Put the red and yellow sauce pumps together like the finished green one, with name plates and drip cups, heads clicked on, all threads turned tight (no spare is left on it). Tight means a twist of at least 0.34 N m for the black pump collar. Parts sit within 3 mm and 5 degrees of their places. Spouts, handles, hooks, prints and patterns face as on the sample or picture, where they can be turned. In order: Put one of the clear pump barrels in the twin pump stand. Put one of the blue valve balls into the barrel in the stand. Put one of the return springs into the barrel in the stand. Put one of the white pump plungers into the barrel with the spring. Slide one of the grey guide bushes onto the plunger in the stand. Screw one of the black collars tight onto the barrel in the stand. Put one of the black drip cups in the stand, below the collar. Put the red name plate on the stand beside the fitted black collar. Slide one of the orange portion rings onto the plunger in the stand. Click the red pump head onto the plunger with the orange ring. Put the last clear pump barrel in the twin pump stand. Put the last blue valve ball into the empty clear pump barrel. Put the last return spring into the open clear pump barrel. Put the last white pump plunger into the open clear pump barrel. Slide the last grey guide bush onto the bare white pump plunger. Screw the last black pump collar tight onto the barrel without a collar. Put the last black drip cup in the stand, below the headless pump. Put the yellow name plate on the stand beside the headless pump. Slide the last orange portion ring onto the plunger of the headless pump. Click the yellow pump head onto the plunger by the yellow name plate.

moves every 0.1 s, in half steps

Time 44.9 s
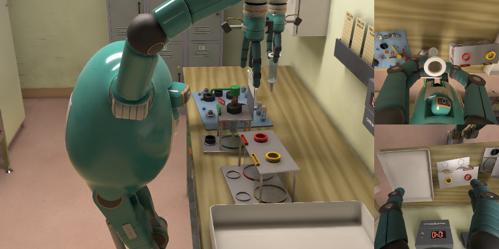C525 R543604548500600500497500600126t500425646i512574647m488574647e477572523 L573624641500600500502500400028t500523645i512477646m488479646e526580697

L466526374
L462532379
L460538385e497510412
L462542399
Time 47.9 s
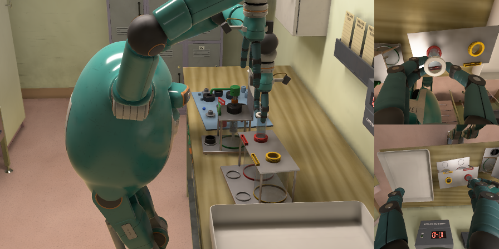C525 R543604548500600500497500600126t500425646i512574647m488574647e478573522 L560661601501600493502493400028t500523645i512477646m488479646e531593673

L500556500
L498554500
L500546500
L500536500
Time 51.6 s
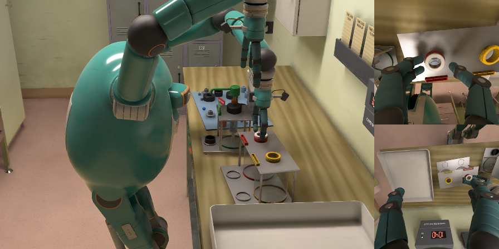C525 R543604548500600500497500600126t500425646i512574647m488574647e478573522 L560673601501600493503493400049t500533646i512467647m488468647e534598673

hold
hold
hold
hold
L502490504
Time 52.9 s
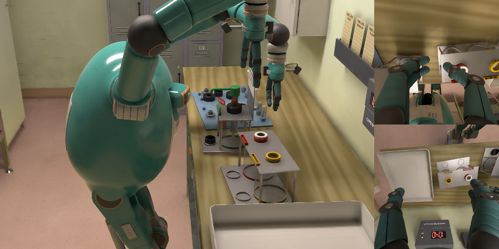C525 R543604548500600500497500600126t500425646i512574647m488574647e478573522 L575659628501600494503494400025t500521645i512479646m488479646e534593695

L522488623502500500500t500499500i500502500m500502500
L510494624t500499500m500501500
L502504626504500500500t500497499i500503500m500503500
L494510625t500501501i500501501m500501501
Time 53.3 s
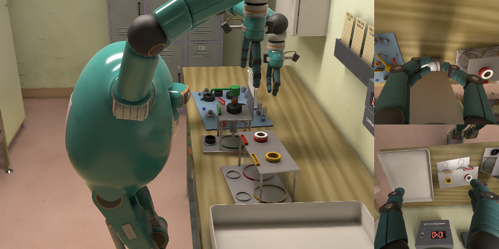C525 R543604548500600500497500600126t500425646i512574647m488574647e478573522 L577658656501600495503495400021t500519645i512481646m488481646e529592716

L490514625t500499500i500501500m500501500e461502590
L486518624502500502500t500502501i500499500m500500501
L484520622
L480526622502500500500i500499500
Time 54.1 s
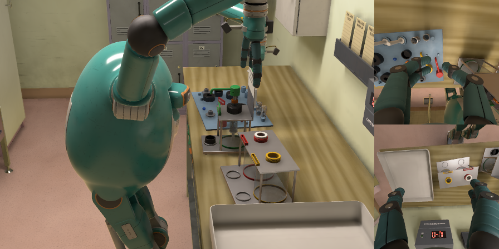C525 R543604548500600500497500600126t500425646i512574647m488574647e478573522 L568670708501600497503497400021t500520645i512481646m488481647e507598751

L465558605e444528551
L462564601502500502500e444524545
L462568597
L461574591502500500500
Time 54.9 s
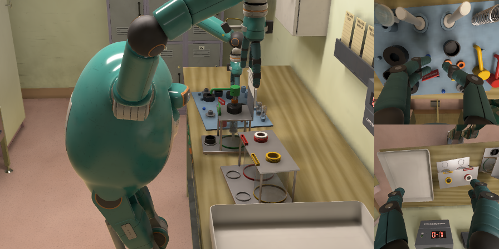C525 R543604548500600500497500600126t500425646i512574647m488574647e478573522 L552699747500600499502499400021t500520645i512481646m488481647e487609765

L486532525
L493516513
L499508506
hold
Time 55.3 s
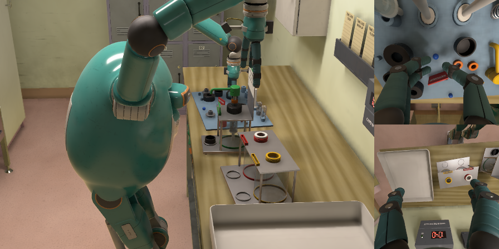C525 R543604548500600500497500600126t500425646i512574647m488574647e478573522 L550704751500600500503500400021t500520645i512481646m488481647e486610766

hold
hold
hold
hold
L500516500
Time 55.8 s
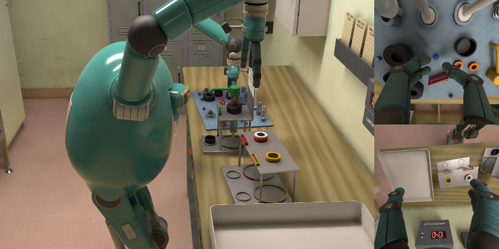C525 R543604548500600500497500600126t500425646i512574647m488574647e478573522 L550704751500600500502500400021t500520645i512481646m488481647e486610766

L502530502t500496500i500503500m500505499
L502532502502500500500i500504500
L502524502t500496500i500504500m500505500
L500514500t500496500i500504500m500504500
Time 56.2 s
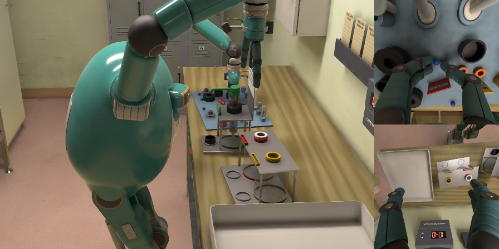C525 R543604548500600500497500600126t500425646i512574647m488574647e478573522 L550710751500600500502500400013t500516645i512485646m488486646e488612766

Lt500496500i500504500m500504500
Lt500496500i500504500m500505500
Lt500496500i500505500m500505500
Lt500501500i500499500m500505500
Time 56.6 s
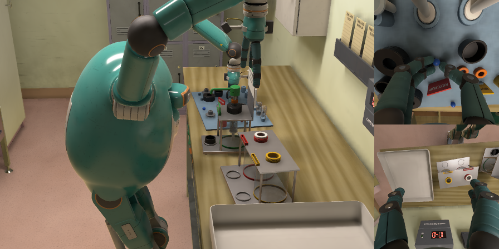C525 R543604548500600500497500600126t500425646i512574647m488574647e478573522 L550710751500600501502501400007t500513646i512487647m488491647e489612766

Li500499500m500505500
Lt500498499i500503499m500501500
Lt500493498i500506498m500502499
L500496500i500507498m500501498
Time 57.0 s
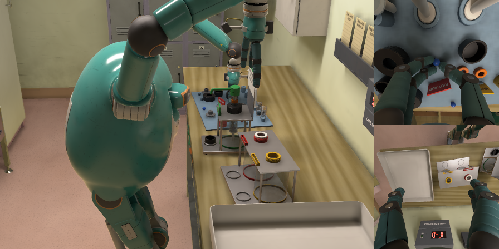C525 R543604548500600500497500600126t500425646i512574647m488574647e478573522 L550710751500600501502501400004t500512645i512487647m488494646e489612766

L500480500
L502460498
L507442485e490478499
L515430469
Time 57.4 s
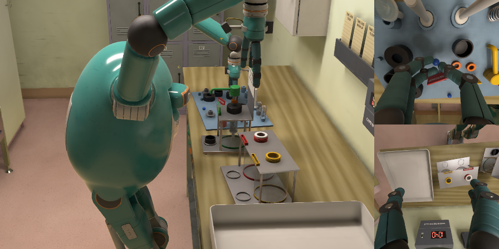C525 R543604548500600500497500600126t500425646i512574647m488574647e478573522 L551700749500600500503500400003t500511645i512486647m488495645e486610766

L528420446i500507497
L536416429
L541414416
L541418410
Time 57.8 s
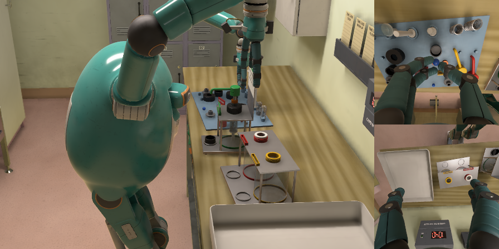C525 R543604548500600500497500600126t500425646i512574647m488574647e478573522 L559682733500600501502501400003t500511645i512487647m488495645e492605762

L538424403e555464459
L538430399
L535438395
L531448389
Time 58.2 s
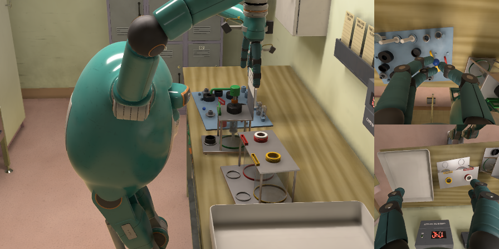C525 R543604548500600500497500600126t500425646i512574647m488574647e478573522 L568668711500600501503501400003t500511645i512487647m488495645e504598753

L528456383498500500500
L526462377e558474429
L522470378e558476421
L518476376e553480417
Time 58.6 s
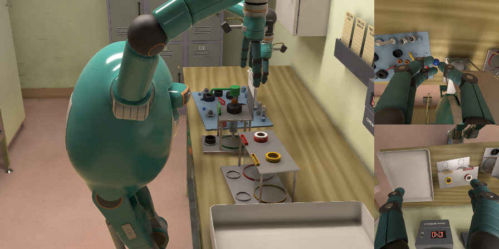C525 R543604548500600500497500600126t500425646i512574647m488574647e478573522 L573660685500600501503501400003t500511645i512487647m488495645e517593737

L514482374e551486413
L512482373e547488408
L508484373e540492404
L504488373e534496401
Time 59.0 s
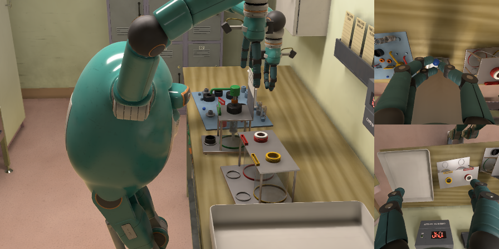C525 R543604548500600500497500600126t500425646i512574647m488574647e478573522 L576656657500600501503501400003t500511645i512487647m488495645e528590717

L495496372e528498399
L487506373e524504398
L478514377e516506402
L470520378498502500500
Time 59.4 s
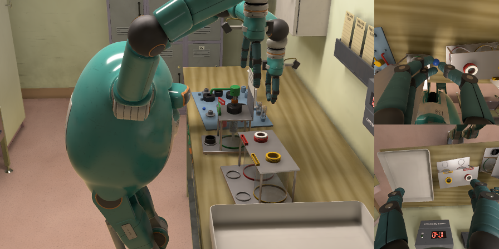C525 R543604548500600500497500600126t500425646i512574647m488574647e478573522 L572658629500600501502501400003t500511645i512487647m488495645e533591695

L458534385
L453542392
L454544407
L458542425
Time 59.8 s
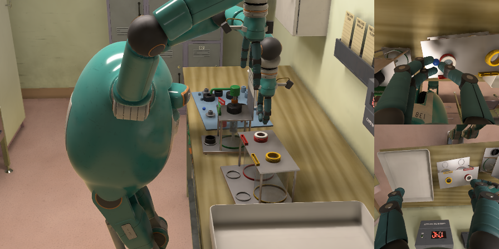C525 R543604548500600500497500600126t500425646i512574647m488574647e478573522 L563667607500600501502501400003t500511645i512487647m488495645e533595676

L470534448
L479524470
L491514487
L496506494
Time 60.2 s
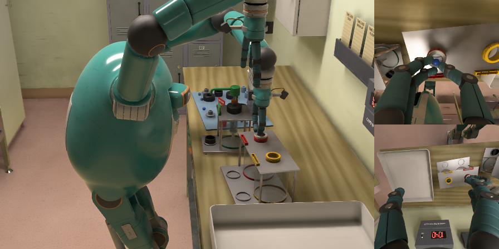C525 R543604548500600500497500600126t500425646i512574647m488574647e478573522 L559671601500600500502500400003t500511645i512487647m488495645e533598670

hold
hold
L500500500
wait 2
Lt500498499i500503499
Lt500499500i500501500
Lt500502500i500499500m500498500
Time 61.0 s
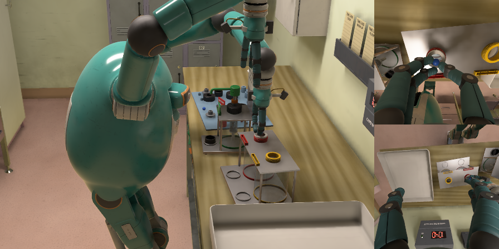C525 R543604548500600500497500600126t500425646i512574647m488574647e478573522 L559671601500600500502500400004t500512645i512486647m488495645e533598669

Lt500503500i500497500m500497500
Lt500504499i500496499m500495500
Lt500506500i500495500m500492501
Li500498500m500491501
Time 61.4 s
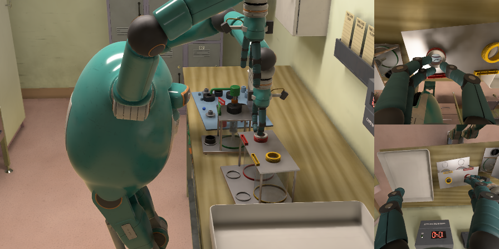C525 R543604548500600500497500600126t500425646i512574647m488574647e478573522 L559671601500600500502500400010t500515645i512483647m488492645e533598669

Lm500493501
Lm500495501
hold
Lm500498501
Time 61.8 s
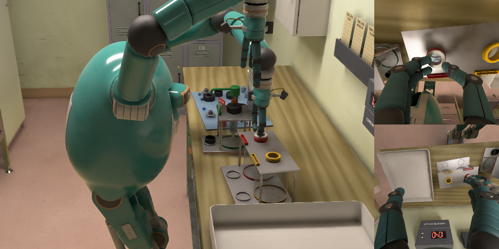C525 R543604548500600500497500600126t500425646i512574647m488574647e478573522 L559671601500600500502500400019t500519645i512482647m488484646e533598669

hold
hold
hold
hold
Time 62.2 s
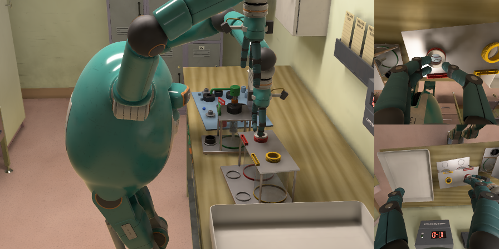C525 R543604548500600500497500600126t500425646i512574647m488574647e478573522 L559671601500600500502500400020t500519646i512482647m488483647e533598669

hold
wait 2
L502488504
L507476511500502500500t500504500i500496500m500496500
L519468531500506500500t500507500i500494500m500493500
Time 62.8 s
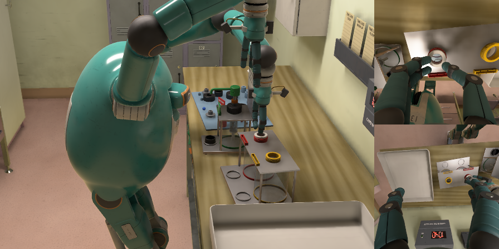C525 R543604548500600500497500600126t500425646i512574647m488574647e478573522 L560669602500600500501500400021t500520646i512481647m488482647e533597671

L533466553500510500500t500506500
L547464578500514500500e505482562
L554464598500516500500
L553470610500518500500
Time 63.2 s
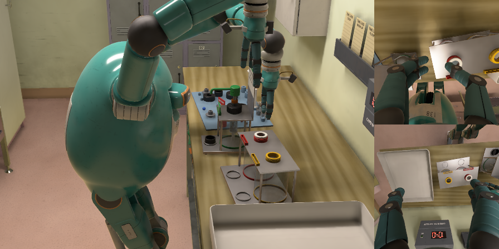C525 R543604548500600500497500600126t500425646i512574647m488574647e478573522 L569661618500600500492500400032t500525646i512476647m488476647e534593684

L550480614500520500500
L544496619502520500500
L536510621502518500500
L526522622500518500500e487510591
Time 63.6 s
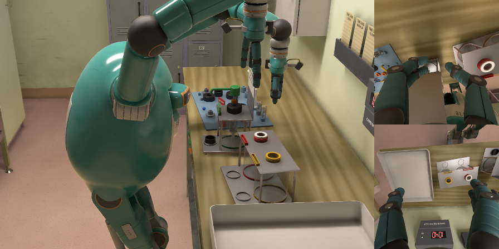C525 R543604548500600500497500600126t500425646i512574647m488574647e478573522 L578660644500600500477500403032t500525646i512476647m488476647e534595704

L518530623500518500500e481510590
L512532623502518500500
L508534622502518500500
L506532622500518500500
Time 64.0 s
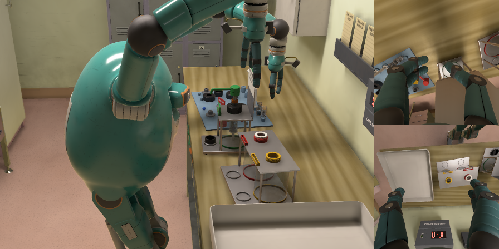C525 R543604548500600500497500600126t500425646i512574647m488574647e478573522 L580666671500600500464500407032t500525646i512476647m488476647e529598723

L502534622500518500500
L496540621500520500500e460518574
L492546619502520500500
L487552615502518500500
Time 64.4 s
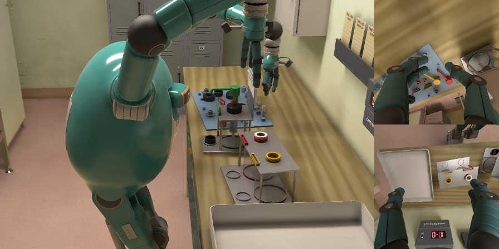C525 R543604548500600500497500600126t500425646i512574647m488574647e478573522 L580675697500600500451500413032t500525646i512476647m488476647e520603740

L483558610500518500500
L484558596500516500500
L484554578502514500500
L488540553502510498500
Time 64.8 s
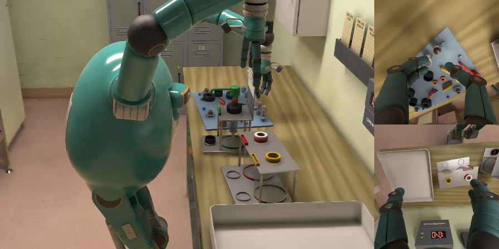C525 R543604548500600500497500600126t500425646i512574647m488574647e478573522 L576688718500600500441500420032t500525646i512476647m488476647e512609751

L493528531500506500500
L497516514500504500500
L500508506
L500502502
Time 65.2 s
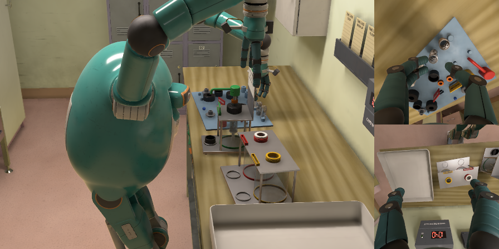C525 R543604548500600500497500600126t500425646i512574647m488574647e478573522 L575692723500600500438500422032t500525646i512476647m488476647e510611753

hold
hold
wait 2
L502512504
L504526506e508506495
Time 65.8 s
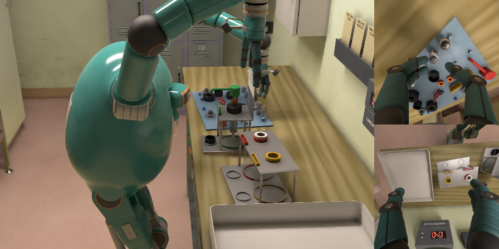C525 R543604548500600500497500600126t500425646i512574647m488574647e478573522 L575692723500600500438500422032t500525646i512476647m488476647e511612753

L504534504e510508495
L502534502t500496500i500505500m500504500
L500530502t500495500i500506500m500505500
L502518502t500495500m500505500
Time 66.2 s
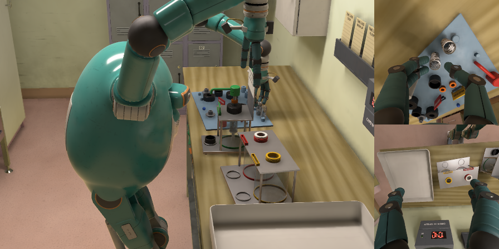C525 R543604548500600500497500600126t500425646i512574647m488574647e478573522 L576700724500600500438500422027t500523646i512479647m488478647e512614752

L500510500t500495500i500506500m500505500
Lt500495500i500506500m500505500
Lt500495500i500506500m500505500
Lt500499500i500501500m500505500
